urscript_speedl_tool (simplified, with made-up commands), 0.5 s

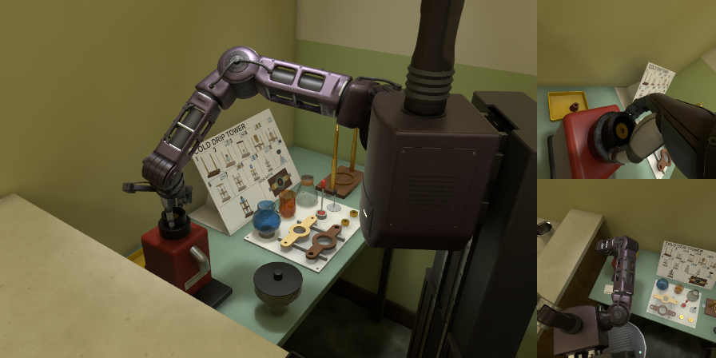R -228 609 881, 0 100 0, 1 0 100, 51, tips 12 7 105, 20 71 105, 5 71 105, -8 36 47, -18 35 43. Base. Camera 860, 0 50 87, 100 0 0

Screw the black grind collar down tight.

speedl(in_tool([-0.001, 0.001, 0.000, 0.01, 0.01, 0.67]), a=5)
rq_move(140)
set_thumb([0.000, 0.000, 0.000])
set_index([0.000, 0.000, 0.000])
set_middle([0.000, 0.000, 0.000])
set_ring([0.000, 0.000, 0.000])
set_little([0.000, 0.000, 0.000])
set_base([0.000, 0.000, 0.000])
